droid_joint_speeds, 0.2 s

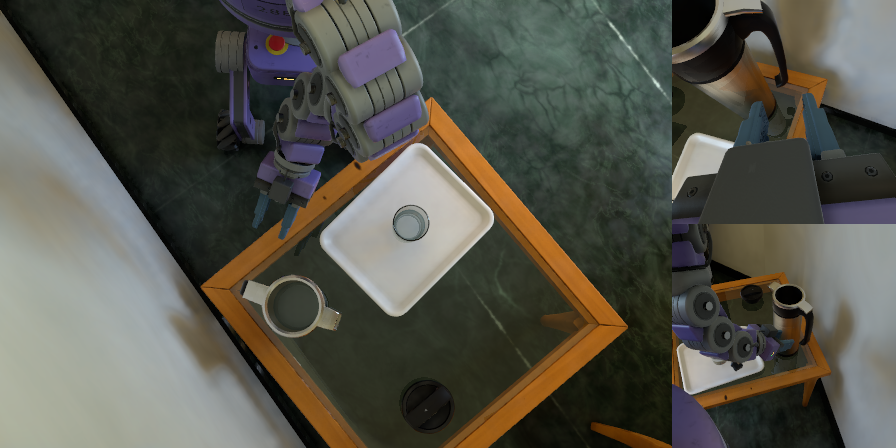R joints -14 27 -10 34 38 -25 32, 494 -13 658, 73 -27 -62, -34 -94 1, 38. Torso joints 46. Base. Camera 629 117 2187, -9 -1 -100, -6 100 -1

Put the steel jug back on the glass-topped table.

[-0.20, -0.03, 0.08, 0.06, 0.00, -0.03, 0.11, 0.59, 0.000, 0.000, 0.000, 0.00]
